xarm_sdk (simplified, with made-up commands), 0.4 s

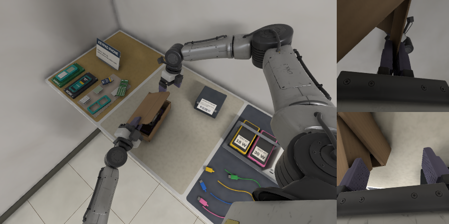R 496 -437 102, -4 26 -97, -12 -96 -25, 94. L 488 -210 116, 28 -95 -11, 64 10 76, 7. Base. Head -52 61. Camera 201 -51 734, 30 -38 -87, -78 -62 0
right.set_servo_cartesian([495.9, -437.4, 101.5, -165.4, 3.7, -5.9])
right.set_gripper_position(848)
left.set_servo_cartesian([487.5, -209.9, 115.9, 98.3, 39.5, 21.4])
left.set_gripper_position(59)
base.move(0.0, 0.0, 0.0)
head.move(-51.7, 60.8)

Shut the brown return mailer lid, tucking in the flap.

right.set_servo_cartesian([461.4, -442.2, 181.1, -165.8, 3.2, -5.4])
right.set_gripper_position(375)
left.set_servo_cartesian([486.5, -211.0, 114.9, 98.1, 39.4, 21.4])
base.move(-0.2, 0.0, 0.0)
head.move(-51.8, 60.7)
